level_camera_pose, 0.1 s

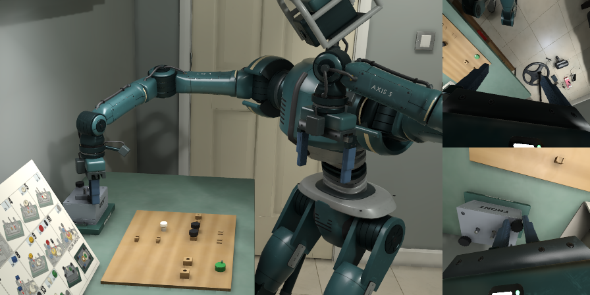R -330 573 1349, 0 100 1, 38 1 -93, 27. L 219 357 1026, 0 100 0, 60 0 -80, 110. Base. Camera 671, 1 30 95, 100 -3 0
R418643587500600501538501407027 L555589507500600500560500420110 B500500500

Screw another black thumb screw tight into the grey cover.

R417643587500600501536501407027
